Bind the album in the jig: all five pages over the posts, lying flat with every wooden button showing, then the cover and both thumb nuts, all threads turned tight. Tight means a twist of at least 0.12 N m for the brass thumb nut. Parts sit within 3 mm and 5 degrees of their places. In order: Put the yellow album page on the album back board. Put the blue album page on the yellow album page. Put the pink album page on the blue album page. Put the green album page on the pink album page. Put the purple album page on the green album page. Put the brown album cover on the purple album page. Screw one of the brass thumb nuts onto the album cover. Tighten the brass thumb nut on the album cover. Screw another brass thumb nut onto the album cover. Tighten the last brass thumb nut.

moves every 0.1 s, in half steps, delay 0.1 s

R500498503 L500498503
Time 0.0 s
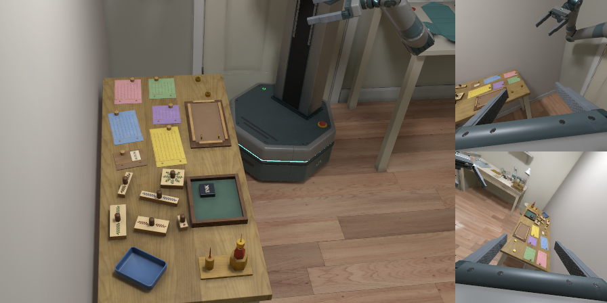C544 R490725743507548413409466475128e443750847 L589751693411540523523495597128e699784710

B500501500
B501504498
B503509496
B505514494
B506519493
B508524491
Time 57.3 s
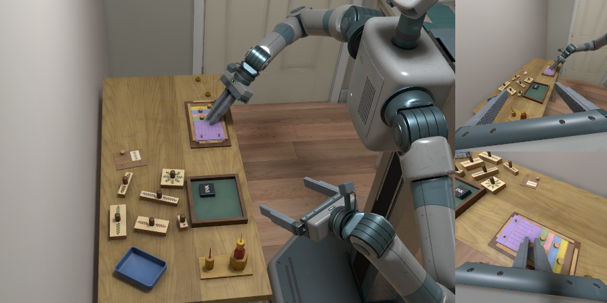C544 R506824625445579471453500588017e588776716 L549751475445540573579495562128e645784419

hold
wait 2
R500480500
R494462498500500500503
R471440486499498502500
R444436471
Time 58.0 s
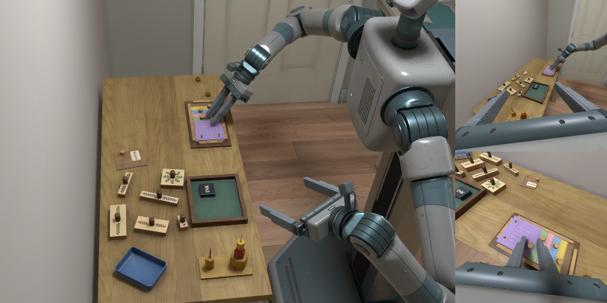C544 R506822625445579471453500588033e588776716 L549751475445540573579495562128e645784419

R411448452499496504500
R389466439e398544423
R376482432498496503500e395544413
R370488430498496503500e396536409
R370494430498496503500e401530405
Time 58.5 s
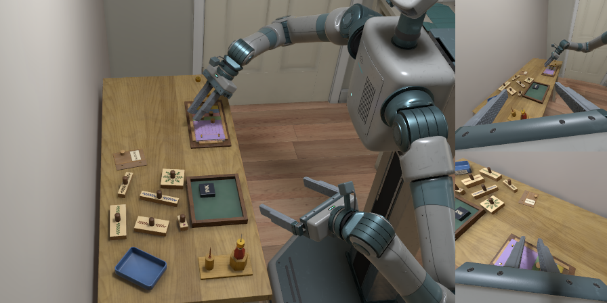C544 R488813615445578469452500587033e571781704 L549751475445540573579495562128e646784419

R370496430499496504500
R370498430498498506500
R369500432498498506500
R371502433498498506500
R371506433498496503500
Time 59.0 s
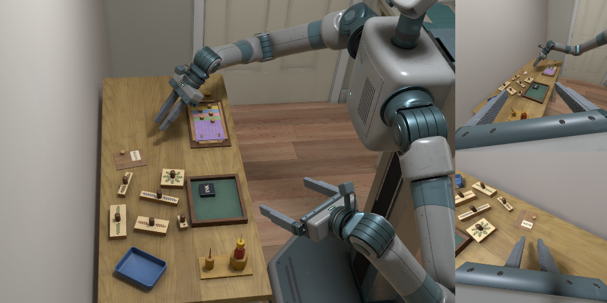C544 R461812600444576467449500586033e551786684 L549751475445540573579495562128e646784419

R378514436498496503500
R388524443498496503500
R422536461498498506500
R455542480
R484534495
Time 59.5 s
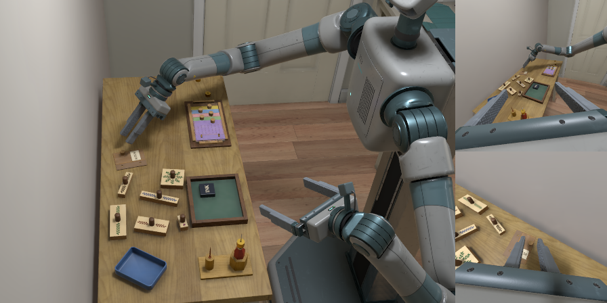C544 R435817586444574464446501584033e537785663 L549751474445540573579495562128e646784420

R496518502
hold
hold
hold
hold
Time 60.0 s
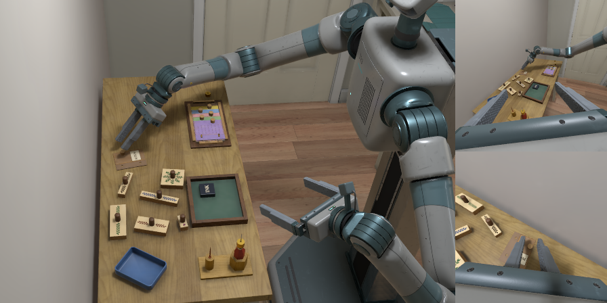C544 R434820585443574464447500585033e538786663 L549751475445540573579495562128e646784420

hold
hold
R501498506
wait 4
R498514499
R497528498
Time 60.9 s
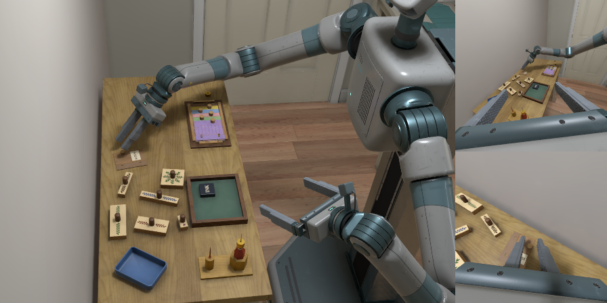C544 R434820586443574464447500585033e538786663 L549751475445540573579495562128e646784420

R495542496
R497540498
R499530502
R502516501
hold
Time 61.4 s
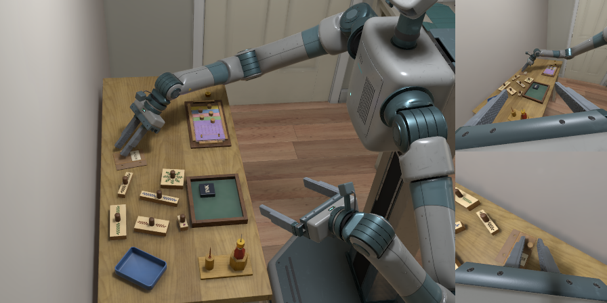C544 R433827585443574464447500585033e539788661 L549751475445540573579495562128e646784420

hold
hold
R502498501500500500496
hold
R502498501500500500496
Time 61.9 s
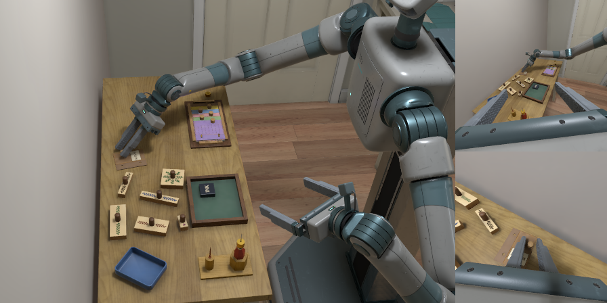C544 R433828585443574464447500585029e539789661 L549751475445540573579495562128e646784420

hold
R502498501500500500496
hold
R502498501500500500496
hold
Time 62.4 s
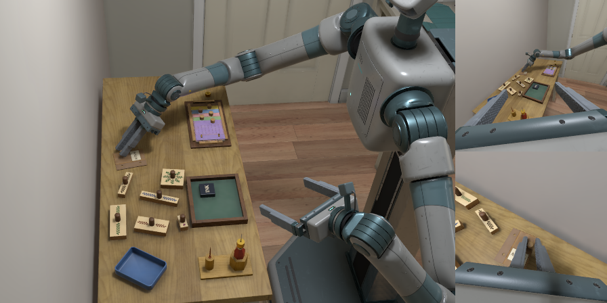C544 R433828585443574464447500585017e539789661 L549751475445540573579495562128e646784420

R500498503500500500496
hold
R500498503500500500496
hold
R503498502
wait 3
R502482501
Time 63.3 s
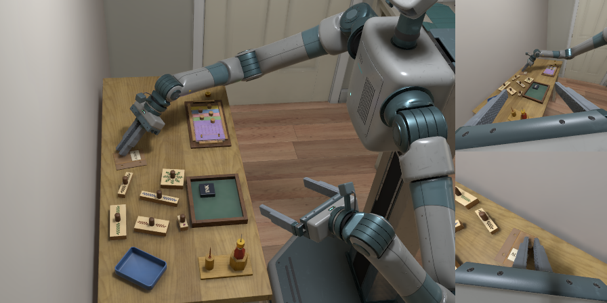C544 R433828585443574464447500585014e539789661 L549751475445540573579495562128e646784420

R503462502
R506430505
R517410510
R548414525498502499500
R584436541498506499500
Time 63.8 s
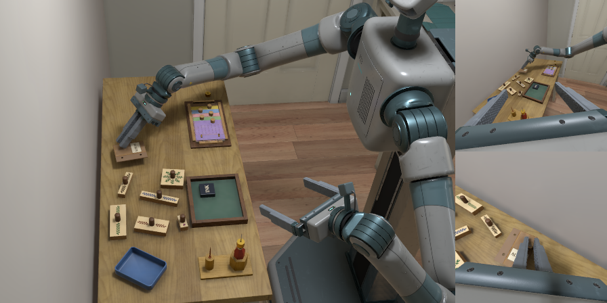C544 R434818586443574464447500585014e537786662 L549751475445540573579495562128e646784420

R612464557498508499500
R623482563500508500500
R626492565500508500500
R627498563500508500500
R629500564498510499500
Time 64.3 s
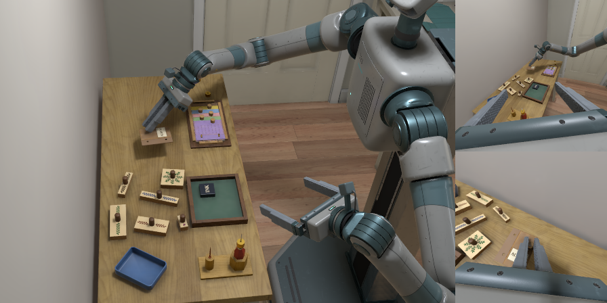C544 R457811597441573467452500588014e548787679 L550751475445540573579495562128e646784420

R629502564498510499500
R629504564501508498500
R627508563501508498500
R622510560501508498500
R613510555500508500500
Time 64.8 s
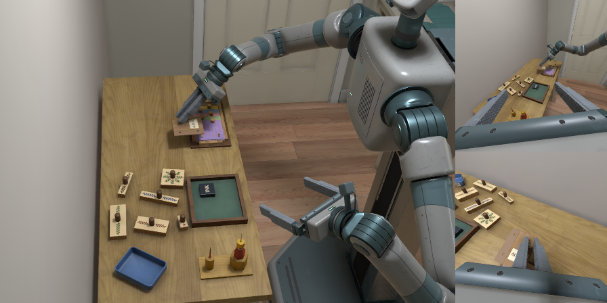C544 R482811610439573471457500590014e566787696 L549751475445540573579495562128e646784420

R593510546500506500500e572476558
R567508534500504500500e551476545
R540504520
R519502509
hold
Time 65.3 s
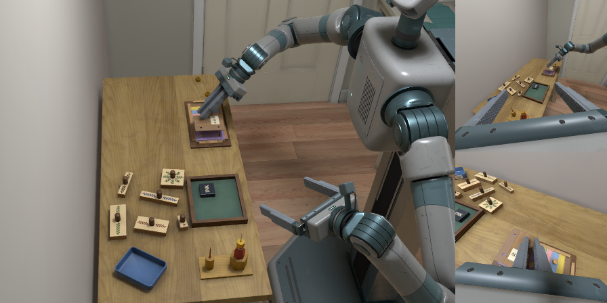C544 R498813618437573474461500592014e580783708 L549751475445540573579495562128e646784419

hold
hold
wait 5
R501514498
R501530498
R503542500
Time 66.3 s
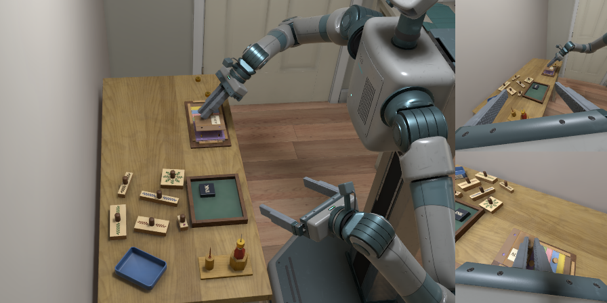C544 R498814618438574474461500592014e581783708 L549751475445540573579495562128e645784419

R502542501
R502536501
R502532501
R502520501
hold
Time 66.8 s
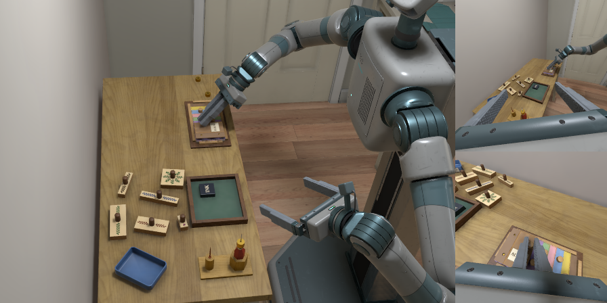C544 R498822618438573473461500592014e584786707 L549751475445540573579495562128e645784419

hold
hold
R503502502501500498515
hold
hold
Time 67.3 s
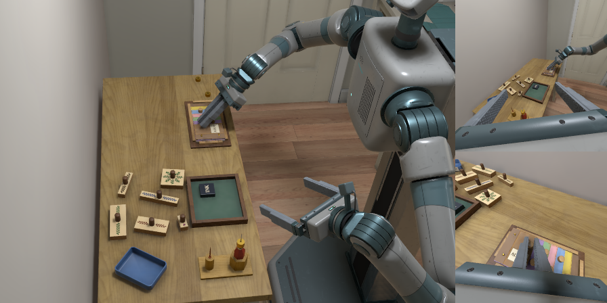C544 R498823618438574473461500592026e585787707 L549751475445540573579495562128e645784419

hold
hold
hold
R503484500502494497500
R504470505506488492508
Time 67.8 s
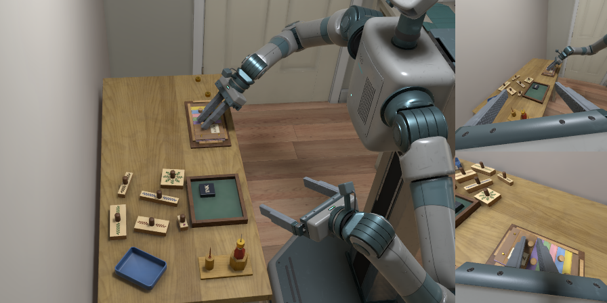C544 R498823618438574474461500592029e584787707 L549751475445540573579495562128e645784419

R507452525513474482500
R509446551520462473500
R515456585523454465500
R517472612524452463500
R517488629526452464500
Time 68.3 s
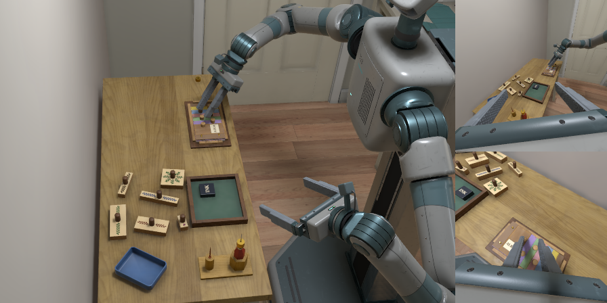C544 R499815627457586472441497581037e577772714 L549751475445540573579495562128e645784419

R517496636526450467500
R516500638532448469500
R516504638536448472500
R514514629539448474500
R514528617539448477500
